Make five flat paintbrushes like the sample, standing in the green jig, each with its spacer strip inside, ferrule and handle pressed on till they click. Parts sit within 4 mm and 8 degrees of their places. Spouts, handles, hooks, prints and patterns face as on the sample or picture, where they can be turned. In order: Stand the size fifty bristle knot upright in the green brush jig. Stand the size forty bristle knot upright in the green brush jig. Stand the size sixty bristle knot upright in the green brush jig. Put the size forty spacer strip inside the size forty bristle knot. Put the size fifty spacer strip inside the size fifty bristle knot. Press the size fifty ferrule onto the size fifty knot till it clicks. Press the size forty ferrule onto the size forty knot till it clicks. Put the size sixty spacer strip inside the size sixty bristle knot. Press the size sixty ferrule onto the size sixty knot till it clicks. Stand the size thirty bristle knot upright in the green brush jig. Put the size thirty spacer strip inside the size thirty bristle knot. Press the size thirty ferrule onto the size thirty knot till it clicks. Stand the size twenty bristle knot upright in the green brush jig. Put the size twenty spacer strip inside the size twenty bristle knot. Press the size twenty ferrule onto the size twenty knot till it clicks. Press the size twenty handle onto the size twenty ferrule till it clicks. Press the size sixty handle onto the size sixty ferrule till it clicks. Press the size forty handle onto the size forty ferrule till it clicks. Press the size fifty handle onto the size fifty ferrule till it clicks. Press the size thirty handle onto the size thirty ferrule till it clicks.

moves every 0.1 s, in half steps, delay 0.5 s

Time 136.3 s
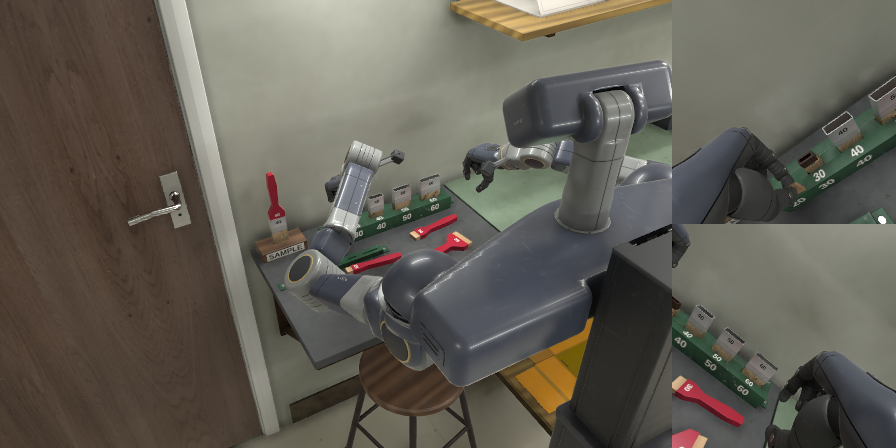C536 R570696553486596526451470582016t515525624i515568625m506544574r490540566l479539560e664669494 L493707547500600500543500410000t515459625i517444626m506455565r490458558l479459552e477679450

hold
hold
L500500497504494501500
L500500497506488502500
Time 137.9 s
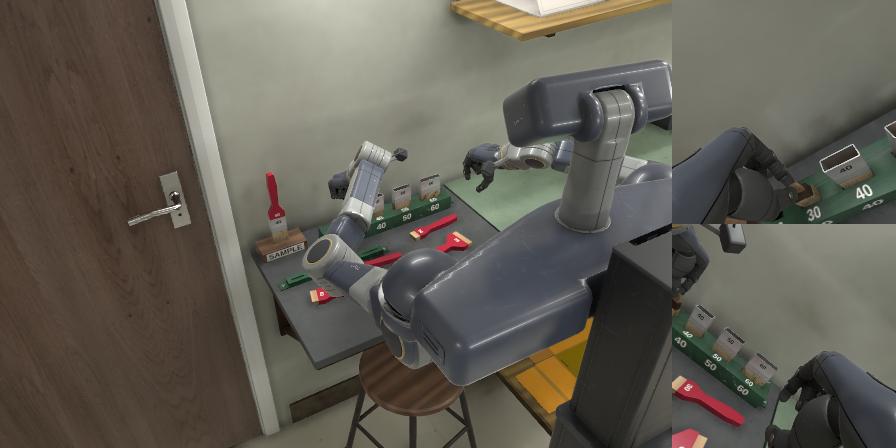C536 R570696553486596526451470582016t515525624i515568625m506544574r490540566l479539560e664669494 L494712557497600505553506415000t515459625i517445626m506455566r490458558l478459553e486675457

L500512497t503481492i503519491
L498520496t505470485i506530484
L498526496t506466482i507532482m500499498r500499499l500499499
L497524497r500499498l500499498
L498528496t506468483m500500497r500499498
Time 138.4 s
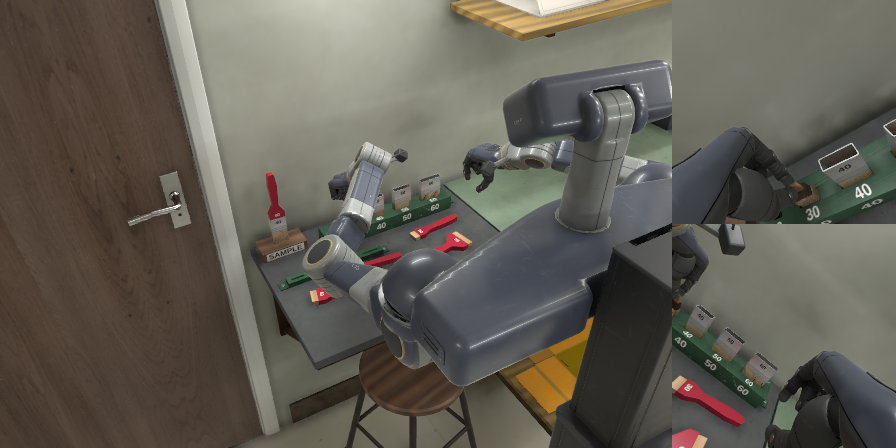C536 R570696553486596526451470582016t515525624i515568625m506544574r490540566l479539560e664669494 L494713557497600505553506415000t515459625i517445626m506455566r490458558l478459553e486676457

Lt505467482m500500498r500500498
hold
hold
hold
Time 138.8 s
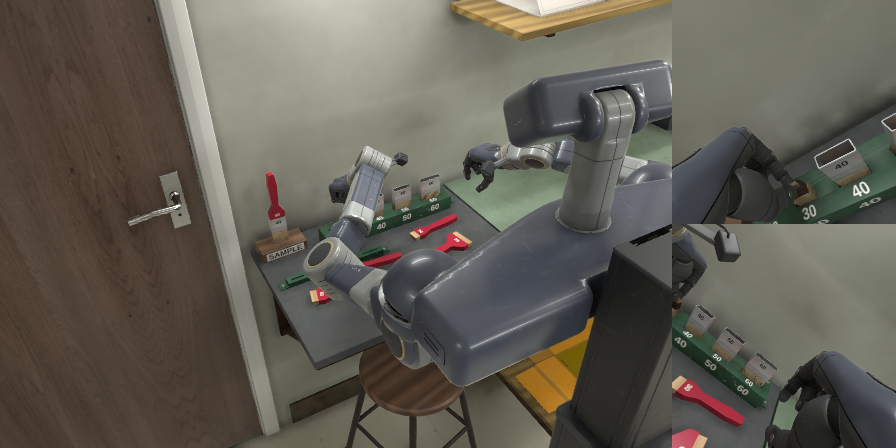C536 R570696552486595526451470582016t515525624i515568625m506544574r490540566l479539560e664669494 L494715557497600506552507415000t515458624i516446625m506456566r490458559l478459553e486677456

hold
L497522497
L498514496t503475488i505525488
L498508496t501491497i502509497
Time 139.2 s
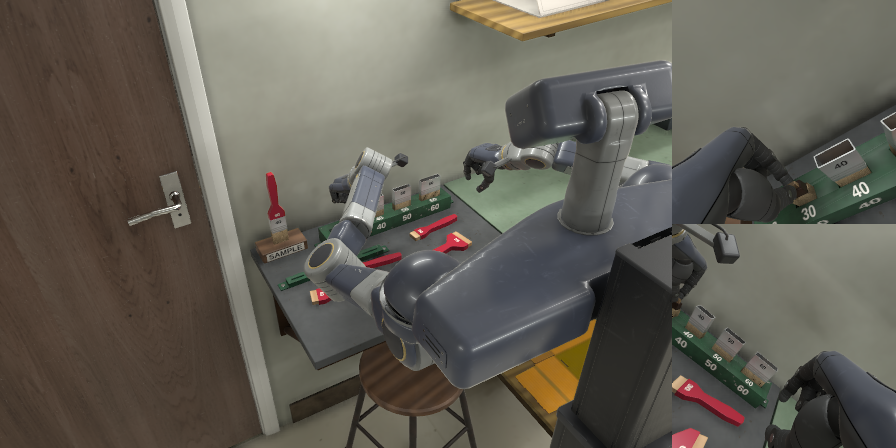C536 R570696552486595526451470582016t515525624i515568625m506544574r490540566l479539560e664669494 L494715557497600507552508415000t515457624i516445625m506455563r490457556l478458551e486677456

L497504497t500501500i500499500
L498502496t500502500i500498500
Lt500503500i499497500
Lt500504500i499496500
Lt500508500i499495500m500500502r500501502l500501501
Lt500508500i499495500m500501507r500502506l501502505
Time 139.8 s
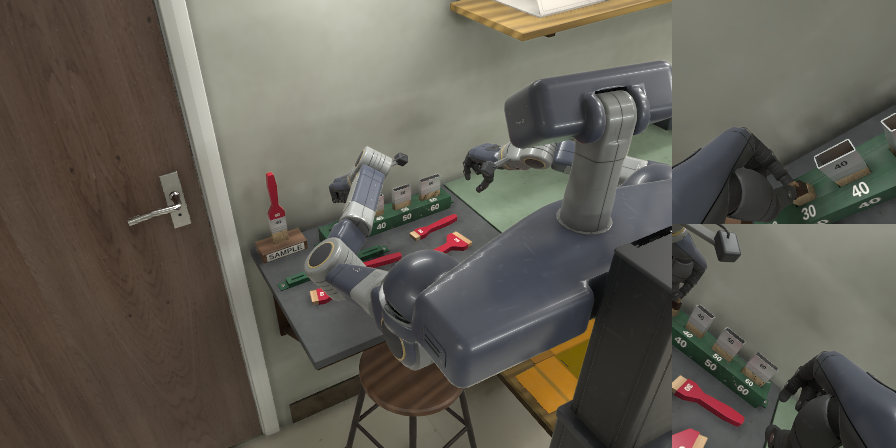C536 R570696553486596526451470582016t515525624i515568625m506544574r490540566l479539560e664669494 L494715557497600506553507415000t515458624i516445625m506455563r490457556l478458551e486677456

R498498496 Lt501507500i500496500l501502505
R493496486 L500490497t501503500i500499500m500500503l500501502
R484496473497500500500 L498480496m500500502r500500502l500500502
R471494451492502501500 L495464490502500501500m500500502r500500502
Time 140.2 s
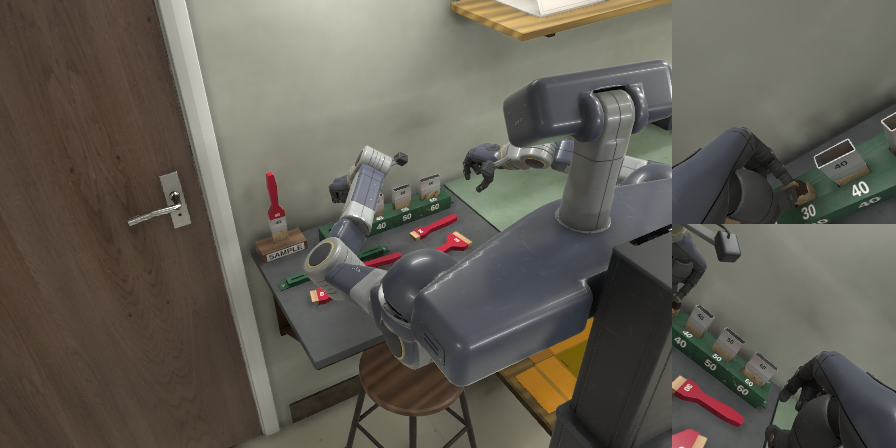C536 R570696553486596526451470582016t515525624i515568625m506544574r490540566l479539560e664669494 L494715557497600505553506415000t514461624i516442625m506455563r490457556l478458551e486677456

R460494434487502502500 L490452481503502503500e477484493
R453498423486502504500 L479446463504504501500m500500502r500500502l500500502
R453500417486502504500e460498529 L469448444506506502500m500500502r500500502
R451506416485502503500e455502530 L462456431507508504500m500500502
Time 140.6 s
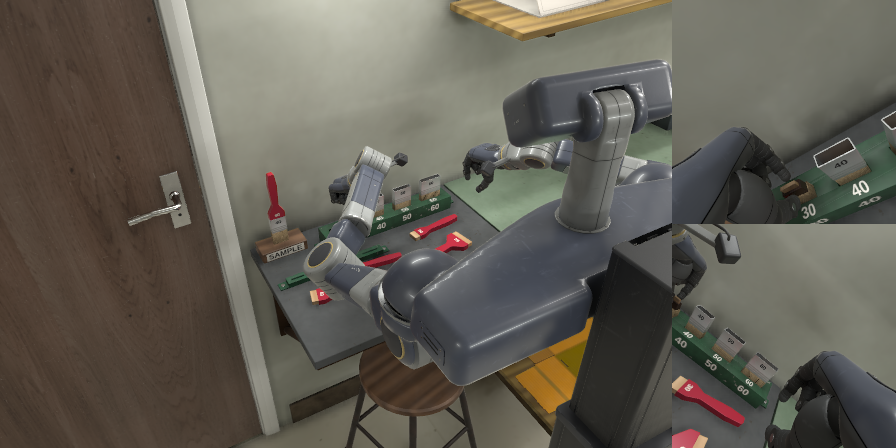C536 R569696552486596526451470582016t515525624i515568625m506544574r490540566l479539560e664669494 L494715557497600505553506415008t515469624i515436625m507456570r490459562l478461556e486677456

R450512417485504503500e449508532 L457464421509508505500m500500502l501500501
R451518419486504504500e441512529 L454474416507508504500
R453524420486502504500e439516524 L452482414507508504500
R454532421483502504500e439524519 L452486414509510505500
